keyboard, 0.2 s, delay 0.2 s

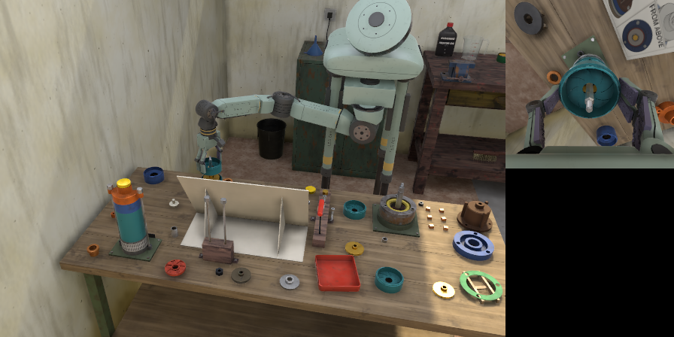R -180 971 1580, 0 100 0, -67 0 -74, 91. Base. Camera 1142, 0 53 85, 100 0 0

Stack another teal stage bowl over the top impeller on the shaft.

> f13 x5
